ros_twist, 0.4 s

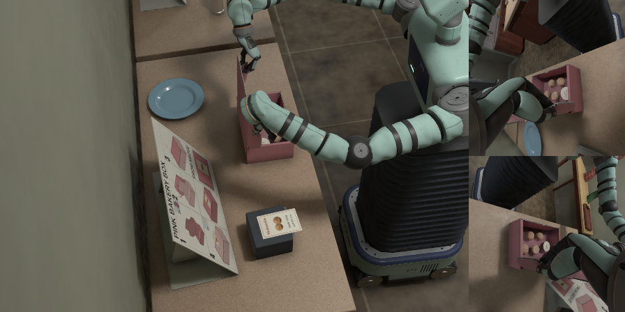R 615 -156 189, 38 7 -92, -61 77 -19, 0, tips 12 30 104, 17 39 104, 4 43 105. L 609 113 188, 36 -6 -93, 62 76 19, 0, tips 11 -31 104, 15 -41 105, 3 -45 105. Base. Camera 715 1206 1496, -2 -61 -79, -99 10 -6

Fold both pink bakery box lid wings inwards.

right_twist: {linear: {x: -0.014, y: 0.014, z: -0.004}, angular: {x: 0.06, y: 0.04, z: -0.26}}
right_gripper: {position: 0.000}
right_thumb: {thumb_x: 0.000, thumb_y: 0.000, thumb_z: 0.000}
right_index: {index_x: 0.000, index_y: 0.000, index_z: 0.000}
right_middle: {middle_x: 0.000, middle_y: 0.000, middle_z: 0.000}
left_twist: {linear: {x: -0.015, y: -0.014, z: -0.001}, angular: {x: -0.09, y: 0.00, z: 0.33}}
left_gripper: {position: 0.000}
left_thumb: {thumb_x: 0.003, thumb_y: -0.001, thumb_z: -0.002}
left_index: {index_x: 0.000, index_y: 0.000, index_z: 0.000}
left_middle: {middle_x: 0.000, middle_y: 0.000, middle_z: 0.000}
cmd_vel: {linear: {x: 0.000, y: 0.000}, angular: {z: 0.000}}
